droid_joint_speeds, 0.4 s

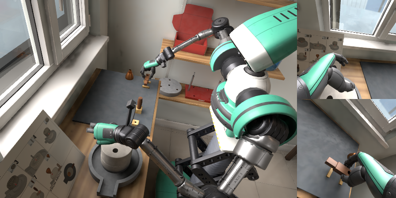R joints 30 103 -58 116 52 -27 49, 407 -458 77, 0 -4 -100, 100 -8 1, 20, tips 16 29 124, 23 64 125, 7 64 125, -10 42 57, -22 41 52. L joints 30 36 -17 109 51 -63 53, 565 140 216, 13 -70 -71, -98 -17 0, 65, tips 15 -6 124, 23 -87 126, 6 -87 125, -10 -40 66, -21 -39 59. Torso joints 289. Base. Camera 454 682 849, -6 -76 -64, -99 -5 14

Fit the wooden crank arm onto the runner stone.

[0.17, -0.10, 0.37, 0.42, 0.08, -0.69, 0.16, 0.94, 0.000, 0.000, 0.000, 0.000, 0.000, 0.000, 0.000, 0.000, 0.000, 0.000, 0.000, 0.000, -0.001, 0.002, -0.002, 0.00, 0.00, 0.00, 0.00, 0.00, 0.00, 0.00, 0.32, 0.000, 0.000, 0.000, 0.000, 0.000, 0.000, 0.000, 0.000, 0.000, 0.000, 0.000, 0.000, 0.000, 0.000, 0.000, 0.000, 0.000, 0.000, 0.000]
